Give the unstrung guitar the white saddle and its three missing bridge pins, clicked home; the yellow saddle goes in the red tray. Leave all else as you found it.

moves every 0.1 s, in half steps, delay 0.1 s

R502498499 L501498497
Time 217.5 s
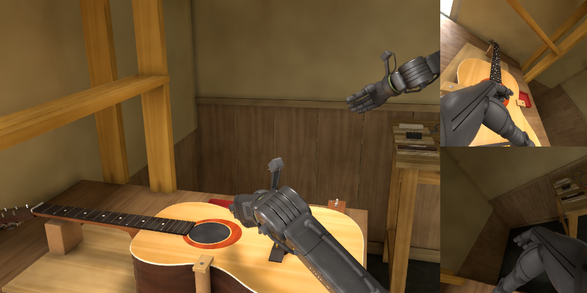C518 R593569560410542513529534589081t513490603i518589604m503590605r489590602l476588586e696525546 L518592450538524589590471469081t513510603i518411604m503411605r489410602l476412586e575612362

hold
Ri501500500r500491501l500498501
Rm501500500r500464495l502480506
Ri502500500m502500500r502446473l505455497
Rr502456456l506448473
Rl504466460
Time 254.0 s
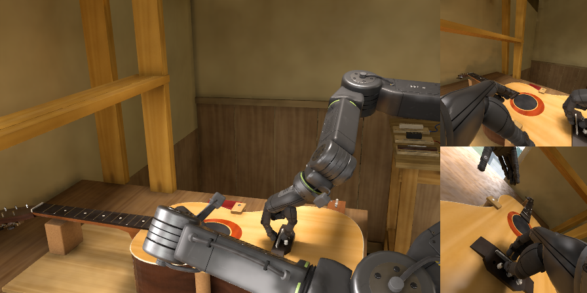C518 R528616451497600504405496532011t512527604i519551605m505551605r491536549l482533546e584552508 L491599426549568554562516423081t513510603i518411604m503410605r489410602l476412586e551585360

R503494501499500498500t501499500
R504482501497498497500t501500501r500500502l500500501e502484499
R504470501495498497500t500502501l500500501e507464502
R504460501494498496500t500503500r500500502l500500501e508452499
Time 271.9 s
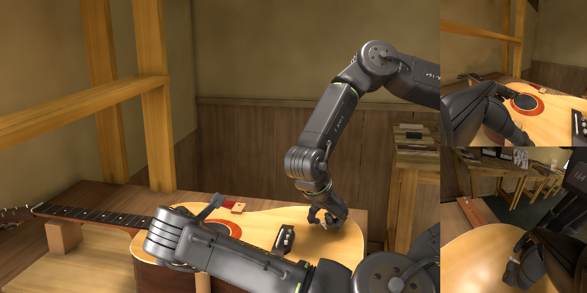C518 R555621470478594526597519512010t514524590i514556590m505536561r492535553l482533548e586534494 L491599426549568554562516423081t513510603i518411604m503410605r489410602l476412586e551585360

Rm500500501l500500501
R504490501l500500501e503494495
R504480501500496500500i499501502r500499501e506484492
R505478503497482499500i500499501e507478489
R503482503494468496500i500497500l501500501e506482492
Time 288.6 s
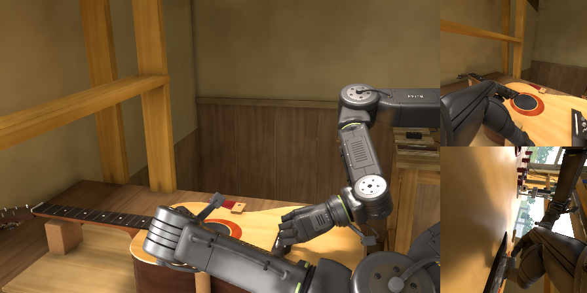C518 R529614445437556554430490429000t515529591i516545592m506536558r492535551l482533546e583560506 L491599426549568554562516423081t513510603i518411604m503410605r489410602l476412586e551585360

Rt500497500i499503500
Rt500492501i499509500m500500502r500500501l500500501
Rt500495501i499509500r500500502
Rt500497500m500500504l500499502
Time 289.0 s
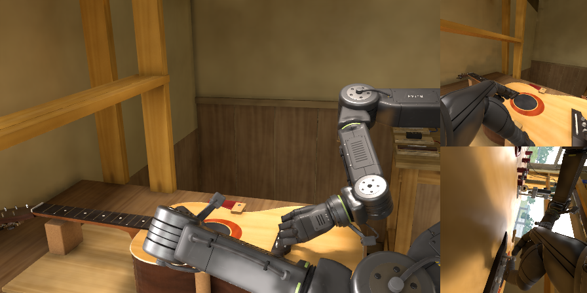C518 R529614445437556554430490429006t514525591i515550591m505536558r492535551l482533547e583560506 L491599426549568554562516423081t513510603i518411604m503410605r489410602l476412586e551585360

Rl500499502
Rr499500502l500500501
Rm500500501l500500501
R503496501l500500501
R503488501r500500501e500508506
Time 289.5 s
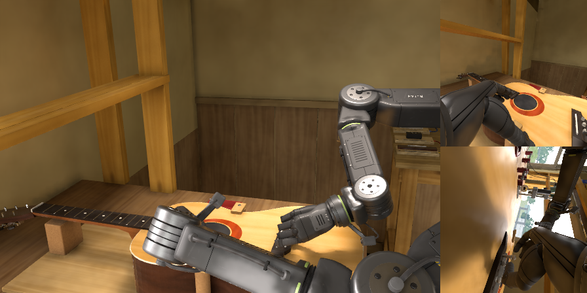C518 R529614445437556554430490429012t514522591i514557592m505536562r491535554l482533549e583560506 L491599426549568554562516423081t513510603i518411604m503410605r489410602l476412586e551585360

R503478501e501508510
R503472501r500499501e502506512
R503474501e501502510
R503482501
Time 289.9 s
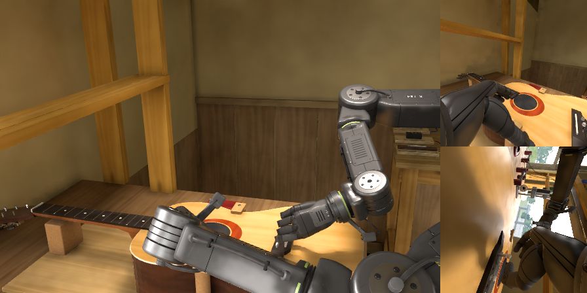C518 R529612445437556554430490429012t514522591i514557592m505536562r491534555l482532550e584561508 L491599426549568554562516423081t513510603i518411604m503410605r489410602l476412586e551585360

hold
hold
hold
R503496501491510492500t500502500i500498500e498496494 Le497500505
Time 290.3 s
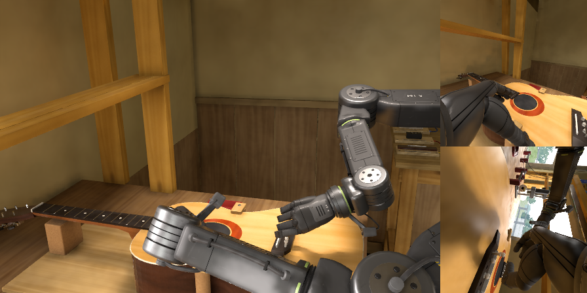C518 R529610445437556554430490429012t514522591i514557592m505536562r491534555l482532550e584561508 L491599426549568554562516423081t513510603i518411604m503410605r489410602l476412586e551585360

R503492501484520484500i500499500e496484489 Le497500505
R504492499478526478500t500503499i500497499m500500499r500500499l501501499e496476482
R506492498476528476500t500504500i500496500m500500501r501500500l501500500e497474484
R506494500474528477500t500501499i500498499m500501500e498478488
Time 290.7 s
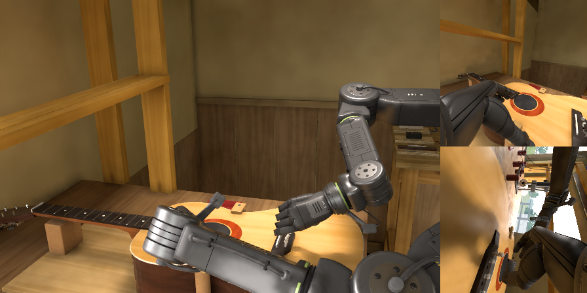C518 R529609445447565554423491436010t514524591i515555591m505536562r491534555l482533550e583559507 L491599426549568554562516423081t513510603i518411604m503410605r489410602l476412586e551585360

R509494501472528478500t500500501i500499500m500500501r500500501l500500501e499482492
R509496501470528480500t500499500i500499500e500492500
R509496501469528483500t500501500i500498500m500500498r500500498l500500499e501498502
R507498502469528483500t500500499i500500501m499500500r500500499l501500500e501502504
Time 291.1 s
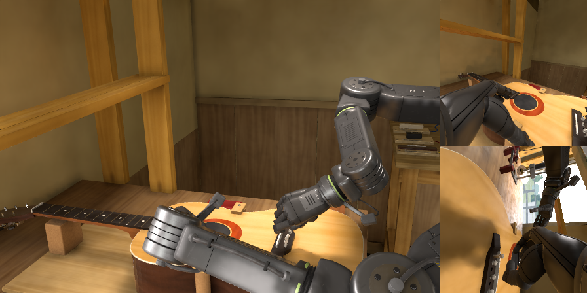C518 R531609444466580550413493452007t514525591i515553591m506536562r492534556l482533550e583555506 L491599426549568554562515423081t513510603i518411604m503410605r489410602l476412586e551585360

R507500502468526485500t500502499i500498499m500500499l500500499
R507498502469526487500t500501500i500500501m500500501r500500501l500500501
R506500504467528488500t500501500i500498499l499500500e503504516
R506500504467528490500t500501500m500500498r500501498l500500499e504488511
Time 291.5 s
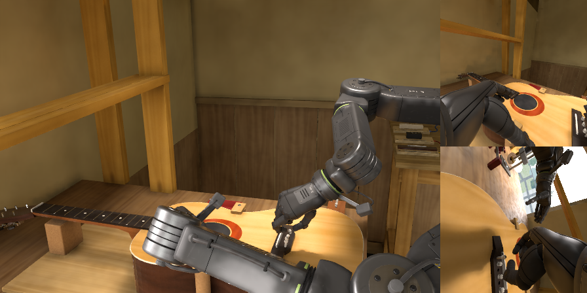C518 R532609444481591538405494468005t515526590i515552591m505536561r492534555l482533549e584556507 L490599426549568554562515423081t513510603i518411604m503410605r489410602l476412586e551586360

R506502504465528490500t500501500i500501500m500500501r500500501l501500500e504484513
R506502504466526492500i500501501r500500501l501500501e507482515
R504502505466526492500e507482517
R504502505465528495500e508484518
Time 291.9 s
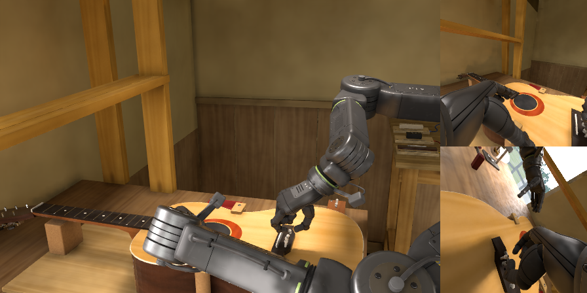C518 R533610444492598520401495486005t515527590i515552591m505536562r492534555l482533550e585554510 L491598426549568554562516423081t513510603i518411604m503410605r489410602l476412586e552585360

R504500505468530498500e507484517
R506502504477534501500e501480496
R504502501488538502500e496474476
R504504499497542503500e491492465
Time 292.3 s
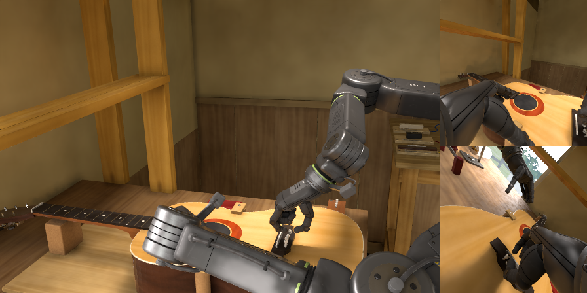C518 R533611444496600502400496505005t515527590i515552592m505536563r492534556l483533550e586551512 L491599426549568554562515423081t513510603i518411604m503410605r489410602l476412586e551585360

R502502499501542504500
R504502501501530502500
hold
hold
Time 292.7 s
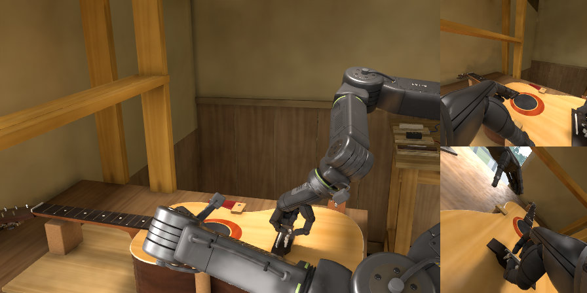C518 R533612444495600502404495529005t515527590i515552592m505536563r492534556l483533550e584550506 L490599426549568554562516423081t513510603i518411604m503410605r489410602l476412586e551585360

hold
R503498501
hold
hold
hold
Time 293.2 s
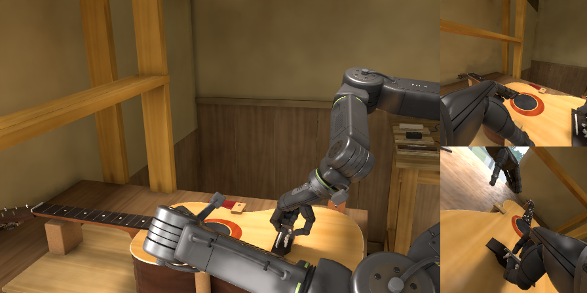C518 R533612444495600502405495530005t515527590i515552592m505536563r492534556l483533550e584550506 L491599426549568554562516423081t513510603i518411604m503410605r489410602l476412586e551585360

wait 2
R508502498
R509506495
R509508495
R506508498
R503508501
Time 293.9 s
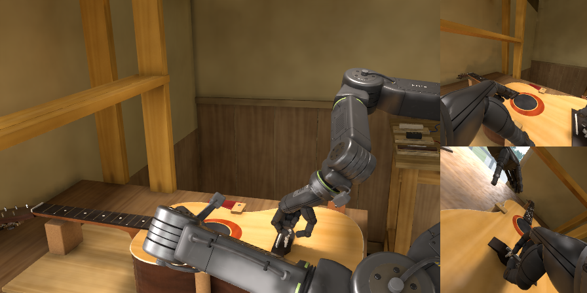C518 R534613443495600502405495530005t515527590i515552592m505536563r492534556l483533550e584550505 L491599426549568554562516423081t513510603i518411604m503410605r489410602l476412586e551585360

R501508504
R499510504
R497512505e498520501
R497514505e497528505
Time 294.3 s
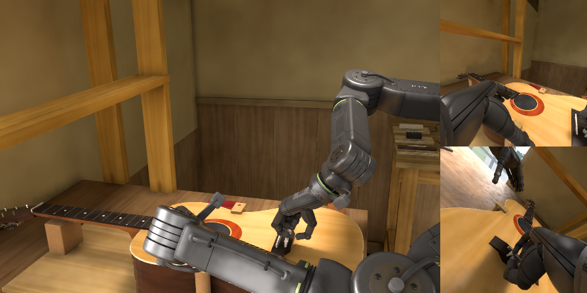C518 R534614443495600502405495530004t515527590i515551591m505536563r492534556l483533550e584551505 L491598426549568554562516423081t513510603i518411604m503410605r489410602l476412586e551585360

R499516504i499502502
R501518504
R503518503i499503502
R504516501
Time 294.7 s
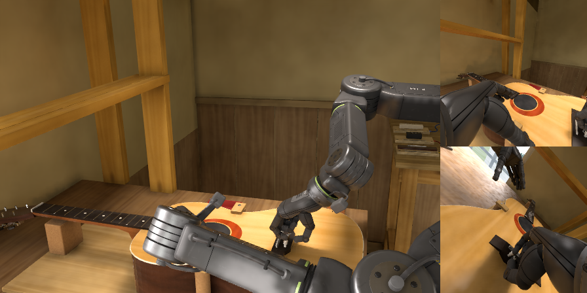C518 R533616444495600502405495530004t515527590i515551590m505536563r492534556l483533550e583554506 L491599426549568554562516423081t513510603i518411604m503410605r489410602l476412586e552585360

R504518501
hold
Ri499503503
Ri499503504
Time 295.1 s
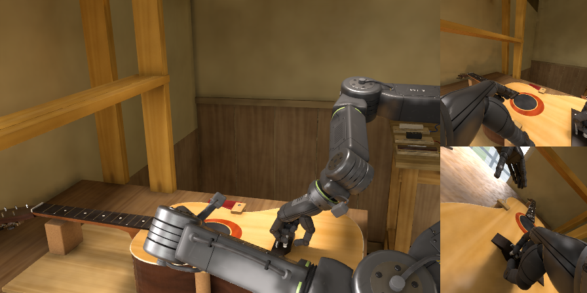C518 R533618444494600502405494530004t515527590i515551590m505536563r492534556l483533550e583555506 L491599426549568554562516423081t513510603i518411604m503410605r489410602l476412586e552585360

hold
Ri499504504
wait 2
R503492503t500499500i498506504
R504476505496500501500
R511458522483498506500i498506504e516466543
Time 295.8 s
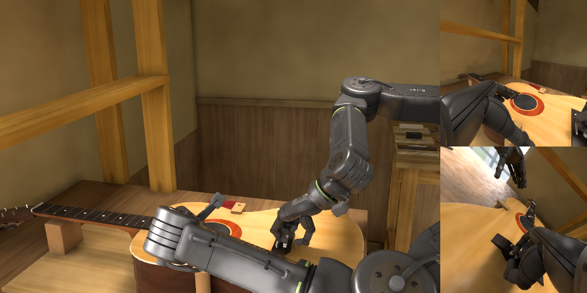C518 R533617444495600502405494530004t515527590i515552591m505536563r492534556l483533550e583555506 L491599426549568554562516423081t513510603i518411604m503410605r489410602l476412586e551585360

R521448539470498512500i500501500e531470584
R535450564461498515500i501497497e549490619
R544460585457498516500i501496497e569510642
R550472595454498515500
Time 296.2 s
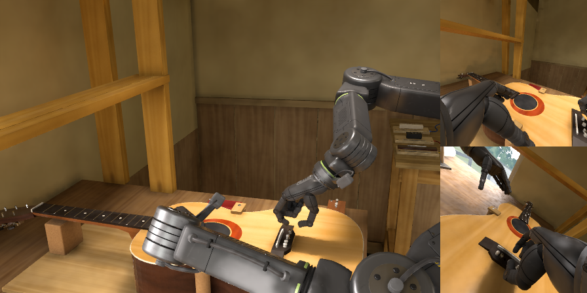C518 R536610449489599487405493530007t515526590i514556594m505536563r492534556l483533550e588551518 L490599426549568554562515423081t513510603i518411604m503410605r489410602l476412586e551585360

R553480601454496515500
R556486604457496516500
R558492609457498516500
R562496615457498516500
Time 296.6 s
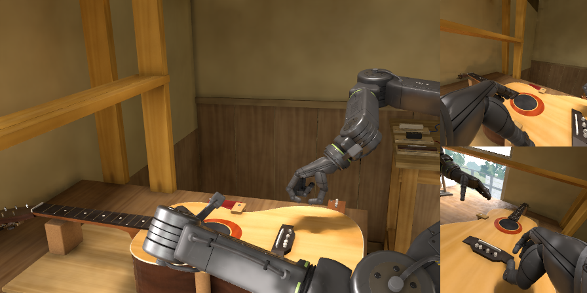C518 R544605465480590461405492530006t515526590i515553592m505536563r492534556l482533550e606556544 L490599426549568554562516423081t513510603i518411604m503410605r489410602l476412586e551585360

R563498618457498516500
R564500622459498515500
R565504624462498512500
R565506624471498509500
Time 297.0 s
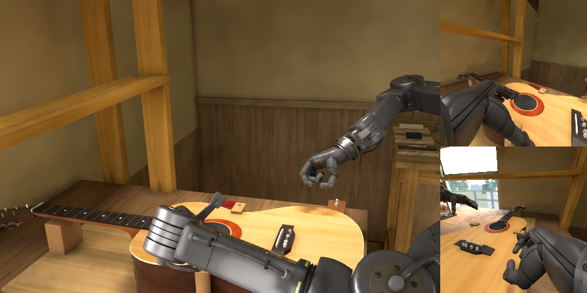C518 R555604488472573437406491532006t515526590i515553592m505536563r492534556l482533550e636564561 L491598427549568554562516423081t513510603i518411604m503410605r489410602l476412586e551585360

R563510623487498504500e642478511
R559514620508500498500e617470498 Le497498503
R558520616525502492500e599480493
R558532608536502486500
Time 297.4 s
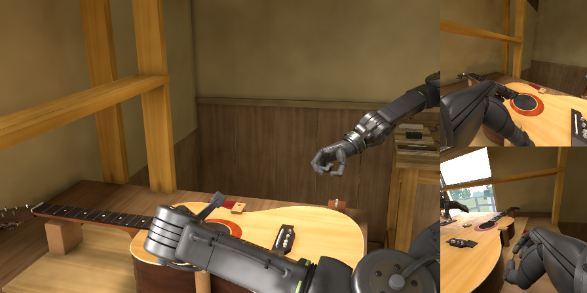C518 R566606509471569434406491532006t515526590i515553592m505536563r492534556l483533550e664562564 L491599427549569554562515423081t513510603i518411604m503410605r489410602l476412586e551585360

R555542600541502485500
R550558589543500482500
R541568575544502482500
R531574557544502482500
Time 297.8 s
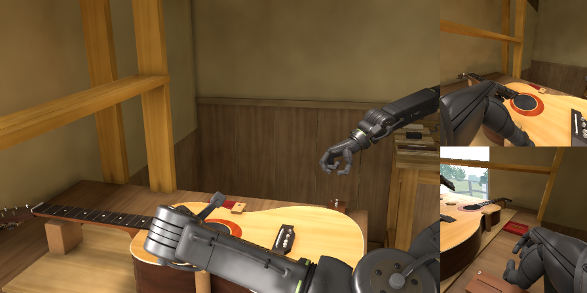C518 R576615527476585452405491531006t515526590i515553592m505536563r492534556l482533550e678562562 L491598427549569554562516423081t513510603i518411604m503410605r489410602l476412586e551585360

R522574537544502482500
R513566521544502482500
R507558508545502483500
R504546501545502483500
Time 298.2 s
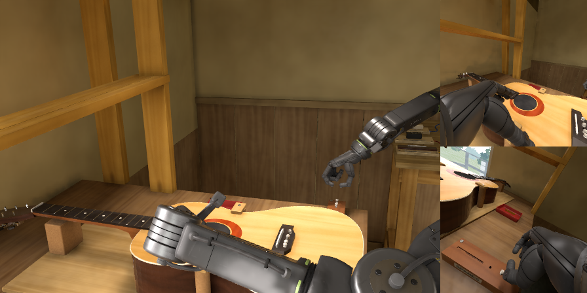C518 R579628535486596476405494530006t515526590i515553592m505536563r492534556l483533550e676563562 L491598427549569554562515423081t513510603i518411604m503410605r489410602l476412586e551585360

R501536497544502486500
R501528497532502490500
R501524496519502494500
R501518497
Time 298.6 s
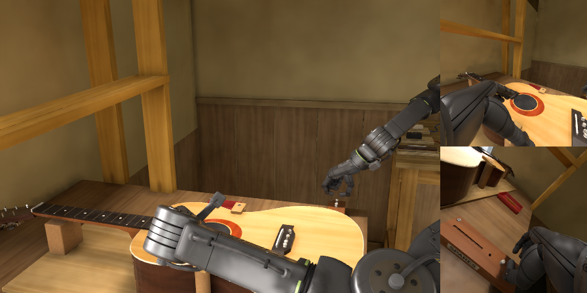C518 R580635535494600499405494530006t515526590i515553592m505536563r492534556l483533550e667564564 L491599427549569554562515423081t513510603i518411604m503410605r489410602l476412586e551585360

R502512499504500499500
hold
hold
hold
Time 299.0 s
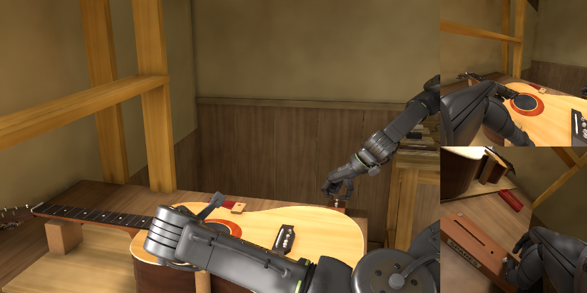C518 R580637535495600502405494530006t515526590i515553592m505536563r492534556l483533550e664565564 L491599427549569554562515423081t513510603i518411604m503410605r489410602l476412586e551585360

hold
hold
R501500497
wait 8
R501510497
R501520497
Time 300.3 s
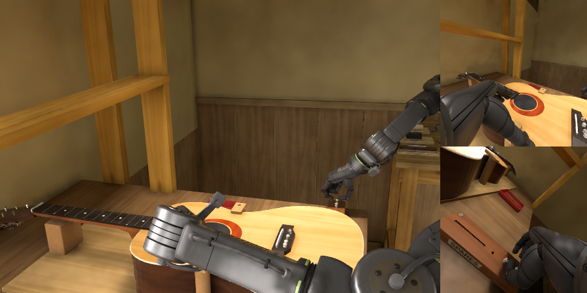C518 R580637535495600502405494530006t515526590i515553592m505536563r492534556l483533550e664565564 L491598427549569554562515423081t513510603i518411604m503410605r489410602l476412586e551585360

R501526497
R502522499
R502516499
R502510499
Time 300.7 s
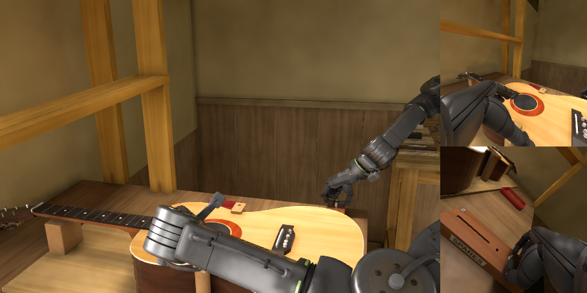C518 R580641535495600502405494530006t515526590i515553592m505536563r492534556l483533550e662566564 L491599427549569554562515423081t513510603i518411604m503410605r489410602l476412586e551585360

hold
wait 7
Ri500497500
Rt500503501i501495500
Ri501495500
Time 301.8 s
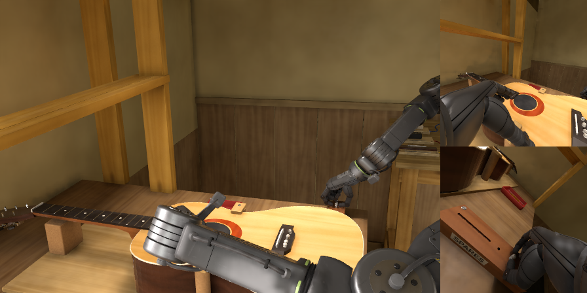C518 R580642535495600502405494530006t515526590i515553592m505536563r492534556l483533550e662566564 L491599427549569554562515423081t513510603i518411604m503410605r489410602l476412586e551585360

Rt500503500i501494499
Rt500503500i500494500
Rt500503500
Rt500501499i500499499m500500499r500500499l500500499
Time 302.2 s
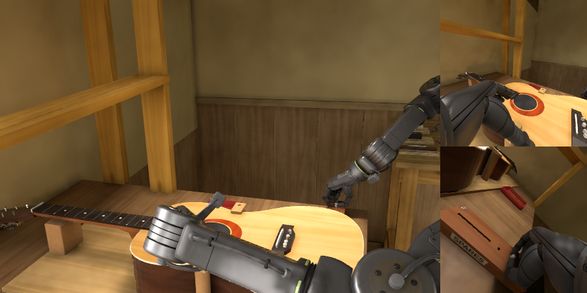C518 R580642535495600502405494530000t515529591i516547592m505536563r492534556l483533550e662566564 L491599427549569554562515423081t513510603i518411604m503410605r489410602l476412586e551585360

Rt501502497i501498497m500500497r500500497l500500498
hold
Rt500505498i501495498m500500497l500500498
Rm500500497r500500498l500500498
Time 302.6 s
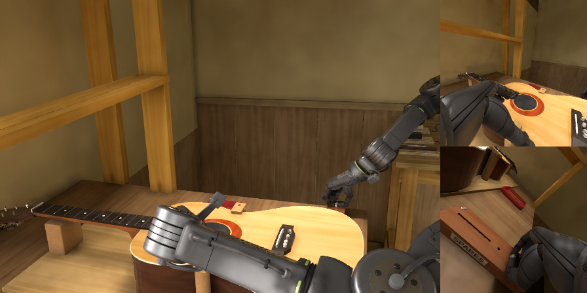C518 R580642535495600502405494530000t515529590i516546591m505536560r492534554l482533549e662566564 L491599427549569554562515423081t513510603i518411604m503410605r489410602l476412586e551585360

R504496499r500500498
R504490499m500500498r500500498l500500498
R502482499
R501474497
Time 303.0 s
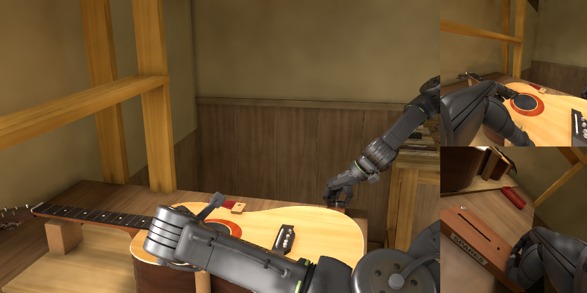C518 R580642535495600502405494530000t514530590i516546592m506536557r492534551l482533547e662566564 L491599427549569554562515423081t513510603i518411604m503410605r489410602l476412586e551585360

R501474497m500501499r500501499l500501499
R502478499
R502486499
R502492499
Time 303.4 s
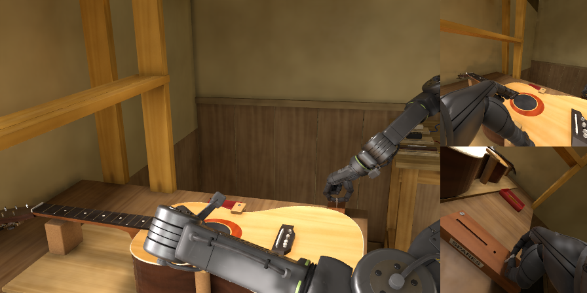C518 R580638535495600502405494530000t514530590i516546592m506537556r492534550l482533545e663565564 L491598427549569554562515423081t513510603i518411604m503410605r489410602l476412586e551585360

R502496499
hold
hold
R502488499
R502472499
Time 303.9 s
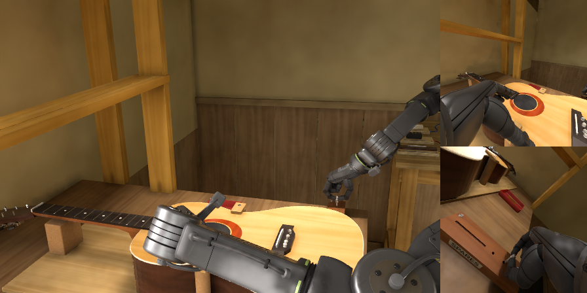C518 R580637535495600502405494530000t514530590i516546592m506537556r492535550l482534545e664565564 L491599427549569554562515423081t513510603i518411604m503410605r489410602l476412586e551585360

R502450499
R502430499
R502412499
R502400499
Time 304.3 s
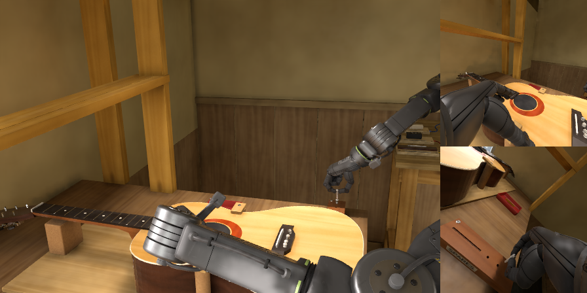C518 R580630535495600502405494530000t514530590i516546592m506537556r492535550l482534545e667563564 L491599427549569554562515423081t513510603i518411604m503410605r489410602l476412586e551585360

R502402499
R501412497
R502428499
R502444499
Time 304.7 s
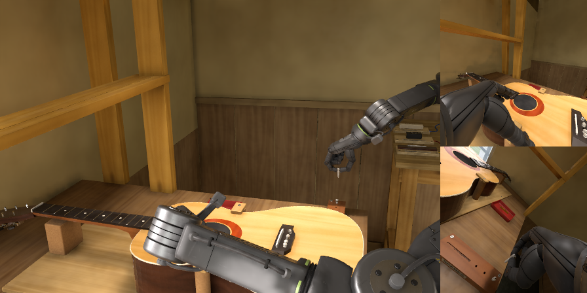C518 R580613535494600502405494530000t514530590i516546592m506537556r492535550l482534545e671560564 L491598427549569554562516423081t513510603i518411604m503410605r489410602l476412586e551585360

R502466499t501503499r499501499
hold
hold
R502498499
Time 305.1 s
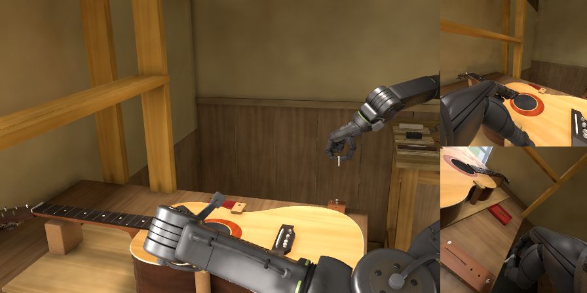C518 R580606535495600502405494530000t515530591i516546592m506537556r491535549l482534545e671559563 L491598427549569554562515423081t513510603i518411604m503410605r489410602l476412586e551585360

hold
B499500500
B491500500
B479500500
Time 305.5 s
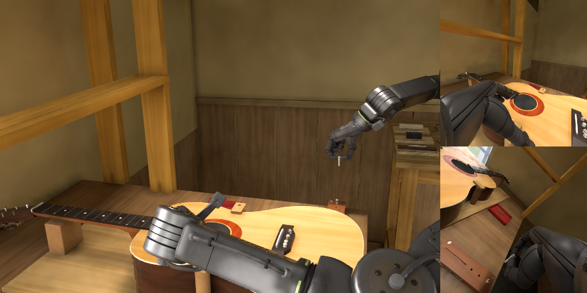C518 R580606535495600502405494530000t515529591i516546592m506537556r491535549l482534545e672559563 L491599427549569554562515423081t513510603i518411604m503410605r489410602l476412586e552585360

B473500500
B478500500
hold
hold
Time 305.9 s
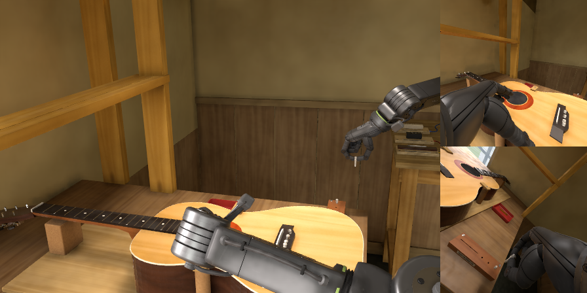C518 R590605530494600502405494530000t515529591i516546592m506537556r491535549l482534545e681559560 L501597422549569554562516423081t513510603i518411604m503410605r489410602l476412586e560585356

R483508506
hold
hold
hold
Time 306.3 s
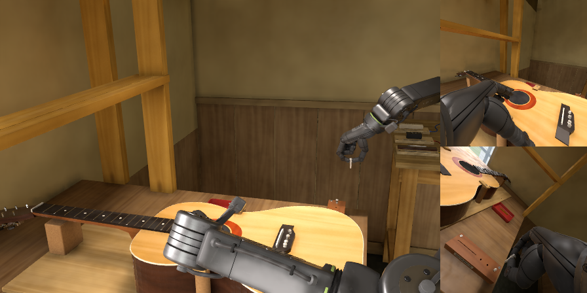C518 R587606531495600502405495530000t515529591i516546592m506537556r491535549l482534545e680559560 L498599424550568553562515423081t513510603i518411604m503410605r489410602l476412586e560585357

hold
hold
hold
hold
